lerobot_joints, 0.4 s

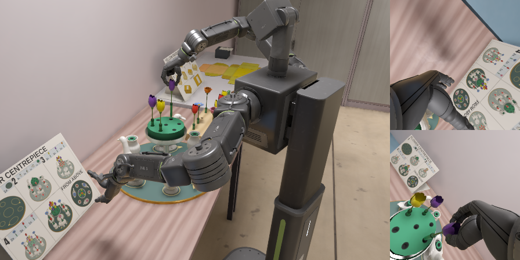R joints 122 21 -105 104 89 -55 51, 491 53 352, 1 -1 -100, 79 61 0, 20, tips 12 21 104, 19 54 105, 5 55 105, -8 36 49, -18 35 44. L joints 83 119 -109 122 60 -29 -153, 359 543 166, 96 17 -22, 21 3 98, 81, tips 13 12 103, 17 -91 104, 4 -92 105, -11 -92 102, -23 -90 84. Torso joints 754. Base. Camera -456 1015 864, 57 -67 -48, -75 -66 3
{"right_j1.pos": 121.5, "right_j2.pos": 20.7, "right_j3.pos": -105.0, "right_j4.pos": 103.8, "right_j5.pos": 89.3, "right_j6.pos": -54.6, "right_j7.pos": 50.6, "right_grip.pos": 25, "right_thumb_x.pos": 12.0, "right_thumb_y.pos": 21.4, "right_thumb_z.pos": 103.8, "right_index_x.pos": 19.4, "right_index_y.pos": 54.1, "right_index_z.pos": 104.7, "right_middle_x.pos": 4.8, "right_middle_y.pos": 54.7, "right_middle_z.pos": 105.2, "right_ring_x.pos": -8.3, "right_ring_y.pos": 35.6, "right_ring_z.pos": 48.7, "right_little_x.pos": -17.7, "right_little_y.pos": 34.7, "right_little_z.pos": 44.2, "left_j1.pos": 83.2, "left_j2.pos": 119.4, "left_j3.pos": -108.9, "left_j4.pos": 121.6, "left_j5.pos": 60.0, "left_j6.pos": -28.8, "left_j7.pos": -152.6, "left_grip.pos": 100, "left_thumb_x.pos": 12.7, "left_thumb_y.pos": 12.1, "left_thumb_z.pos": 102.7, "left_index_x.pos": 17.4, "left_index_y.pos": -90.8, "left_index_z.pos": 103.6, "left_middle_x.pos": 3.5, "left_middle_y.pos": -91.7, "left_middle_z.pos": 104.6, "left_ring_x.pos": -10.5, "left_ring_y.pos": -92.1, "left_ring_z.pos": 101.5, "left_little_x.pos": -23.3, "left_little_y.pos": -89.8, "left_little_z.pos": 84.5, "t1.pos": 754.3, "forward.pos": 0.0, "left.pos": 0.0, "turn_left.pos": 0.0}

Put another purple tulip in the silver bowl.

{"right_j1.pos": 121.3, "right_j2.pos": 20.3, "right_j3.pos": -106.0, "right_j4.pos": 104.5, "right_j5.pos": 86.8, "right_j6.pos": -54.3, "right_j7.pos": 51.8, "right_grip.pos": 7, "right_thumb_x.pos": 12.2, "right_thumb_y.pos": 26.1, "right_thumb_z.pos": 102.9, "right_index_x.pos": 19.9, "right_index_y.pos": 52.6, "right_index_z.pos": 104.7, "right_middle_x.pos": 5.5, "right_middle_y.pos": 52.6, "right_middle_z.pos": 103.8, "right_ring_x.pos": -8.3, "right_ring_y.pos": 35.6, "right_ring_z.pos": 48.4, "right_little_x.pos": -17.9, "right_little_y.pos": 34.2, "right_little_z.pos": 44.7, "left_j1.pos": 83.2, "left_j2.pos": 119.4, "left_j3.pos": -108.9, "left_j4.pos": 121.6, "left_j5.pos": 60.0, "left_j6.pos": -28.8, "left_j7.pos": -152.5, "left_grip.pos": 100, "left_thumb_x.pos": 12.8, "left_thumb_y.pos": 12.2, "left_thumb_z.pos": 102.8, "left_index_x.pos": 17.4, "left_index_y.pos": -90.8, "left_index_z.pos": 103.7, "left_middle_x.pos": 3.6, "left_middle_y.pos": -91.0, "left_middle_z.pos": 104.5, "left_ring_x.pos": -10.5, "left_ring_y.pos": -92.2, "left_ring_z.pos": 101.5, "left_little_x.pos": -23.4, "left_little_y.pos": -89.7, "left_little_z.pos": 84.6, "t1.pos": 754.3, "forward.pos": 0.1, "left.pos": 0.0, "turn_left.pos": 0.0}
